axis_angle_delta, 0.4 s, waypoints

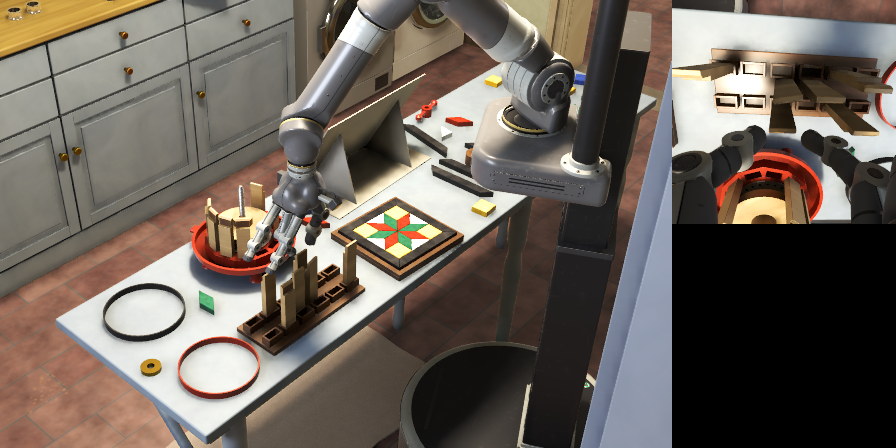R 494 288 944, 2 3 -100, 44 90 4, 35, tips 0 -30 176, 30 119 162, 0 28 178, -30 125 157. Base. Camera -11 1821 2147, 22 -78 -58, -96 -27 1

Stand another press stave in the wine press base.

position: 0.1 0.0 -2.4; rotation: -0.02 0.01 1.00 0.5; gripper: 3.8; thumb: 0.0 -0.1 0.0; index: 0.0 0.6 -0.5; middle: 0.0 0.1 0.0; ring: 0.0 0.0 0.0
base: 0.0 0.0 0.0
